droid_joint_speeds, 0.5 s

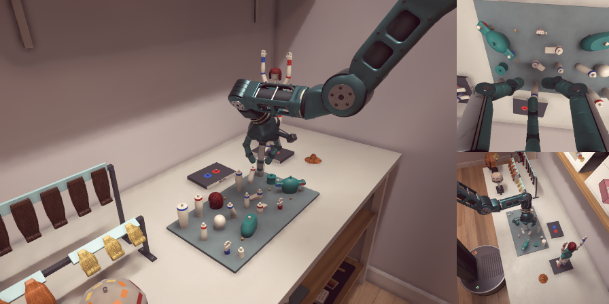R joints -8 24 65 -38 -104 -59, 505 -21 142, 12 -6 -99, 42 91 0, 35, tips 0 -26 152, 22 13 152, -22 13 152. Torso joints 837. Base. Camera -10 674 596, 61 -66 -44, -74 -67 -2

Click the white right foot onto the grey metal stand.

[0.00, 0.00, -0.01, 0.00, 0.01, 0.01, 0.76, 0.000, 0.000, 0.000, 0.000, 0.000, 0.000, 0.000, 0.000, 0.000, -0.079, 0.000, 0.000, 0.000]
